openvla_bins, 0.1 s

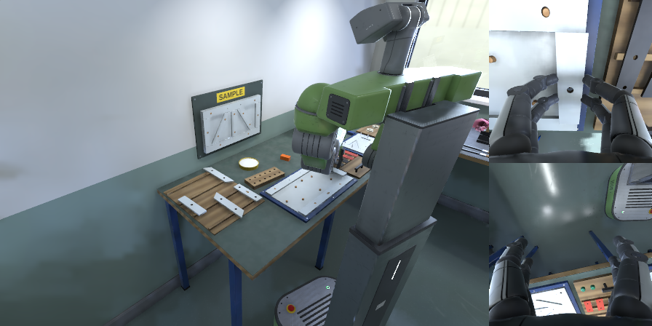R 878 -7 1339, 0 86 51, -88 24 -41, 126, tips 18 -74 147, 18 74 147, -18 74 147, -18 -74 147. L 476 28 1459, 0 86 51, 73 -35 58, 34, tips 18 24 146, 18 -26 146, -18 -26 146, -18 24 146. Base. Camera 809, 0 -86 -51

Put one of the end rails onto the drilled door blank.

128 128 128 128 128 128 255 128 128 128 128 128 128 128 128 128 128 128 128 128 129 129 128 128 128 39 128 128 128 128 128 128 128 128 128 128 128 128 128 128 128
